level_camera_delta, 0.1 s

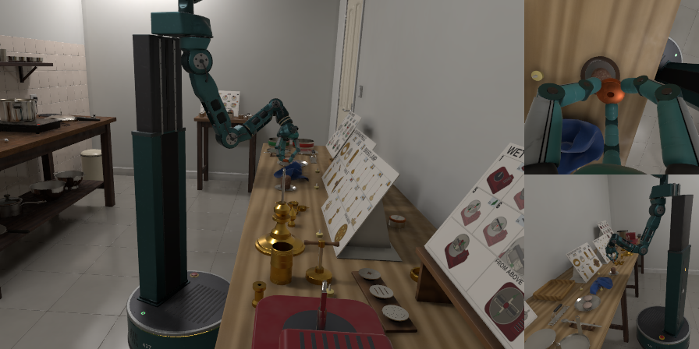R 118 392 1710, -7 95 -30, -95 2 31, 30, tips 0 -24 152, 19 11 150, -21 12 151. Base. Camera 535, 1 26 96, 100 -4 0

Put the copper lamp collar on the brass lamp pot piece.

R503488449497513499485t500524487i473485483m529481479 B500500500
